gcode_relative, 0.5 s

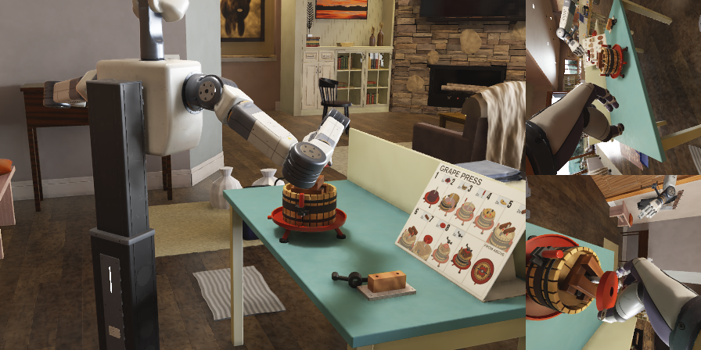R 461 -356 280, 64 4 -77, -7 100 -1, 54, tips 16 0 125, 16 93 126, 6 45 63, -10 43 56, -22 42 51. L 474 243 281, 60 -18 -78, 26 96 -2, 32, tips 15 -23 125, 23 -70 125, 7 -71 126, -10 -40 66, -22 -39 60. Base. Camera -1220 -1177 714, 82 51 -25, 53 -85 0

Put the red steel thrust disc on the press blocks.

T1 G91 G1 X14.6 Y30.2 Z-12.5 A-0.1 B0.4 C7.0 S38.2
T2 G91 G1 X0.0 Y0.0 Z0.0 A0.0 B0.0 C0.0 S32.0
